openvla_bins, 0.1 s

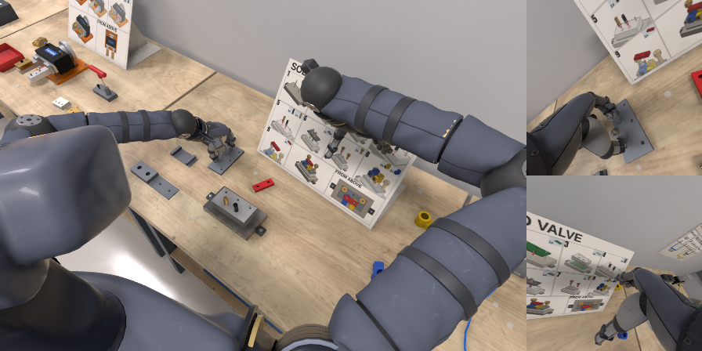R 199 -61 729, 3 61 80, 96 -24 15, 96, tips 15 -12 123, 21 106 124, 4 106 125, -13 107 122, -28 104 102. L -127 -72 1031, 2 61 79, -58 65 -48, 45, tips 15 -15 124, 24 -76 125, 6 -73 125, -10 -41 64, -21 -39 58. Base. Camera 799, -3 -61 -79

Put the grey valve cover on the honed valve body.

128 128 128 128 128 128 255 128 128 128 128 128 128 128 128 128 128 128 128 128 128 128 128 128 128 128 128 128 75 128 128 128 128 129 128 128 128 128 128 128 127 128 128 127 128 128 128
